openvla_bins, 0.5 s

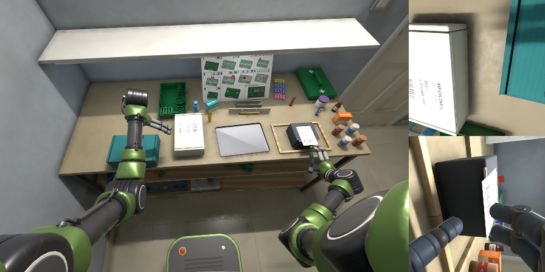R 533 77 936, -7 -67 74, -2 -74 -67, 25, tips 0 -22 146, 12 20 146, -12 20 146. L -234 -13 897, 35 49 80, -94 17 31, 126, tips 0 75 145, 12 -74 147, -12 -74 147. Base. Head -4 57. Camera 1708, 0 -54 -84

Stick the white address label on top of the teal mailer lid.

127 128 127 128 128 128 51 128 128 128 128 128 128 128 128 128 127 128 128 128 128 128 255 128 128 128 128 128 128 128 128 128 129 125 128 128 128
